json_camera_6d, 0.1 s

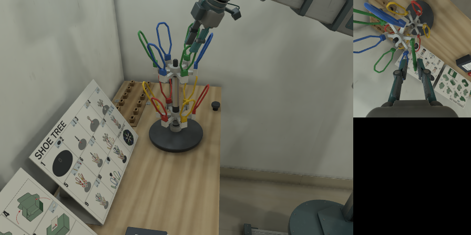R 48 -223 836, -38 60 70, 38 79 -48, 24. Base. Camera 749, -1 -81 -59
{"arm": {"position": [0.048, -0.223, 0.836], "rotation": [0.846, -0.085, 0.527, 0.378, 0.793, -0.478], "gripper": 0.024}, "base": [0.000, 0.000, 0.000]}

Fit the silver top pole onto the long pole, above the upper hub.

{"arm": {"position": [0.055, -0.236, 0.822], "rotation": [0.846, -0.085, 0.527, 0.377, 0.793, -0.478], "gripper": 0.024}, "base": [0.000, 0.000, 0.000]}
